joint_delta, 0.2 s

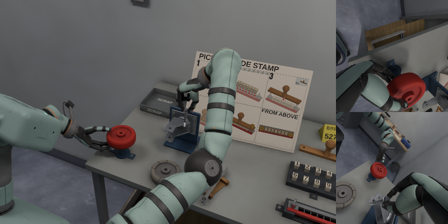R joints 106 52 -30 50 158 -144 4, 619 -226 1084, 0 0 -100, 3 100 0, 2, tips 13 29 104, 14 50 105, 6 37 53. L joints 78 62 -52 123 83 -55 -143, 549 19 929, 50 -86 0, 0 1 100, 49, tips 13 -9 105, 18 -70 105, 3 -70 105. Torso joints 122. Base. Camera -156 -493 1682, 74 31 -60, 41 -91 3

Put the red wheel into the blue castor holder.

R500500500500500500500498t501510497i501491497m500500500 L500500500500500500500490t500495500i500505500m500505500 B500500500
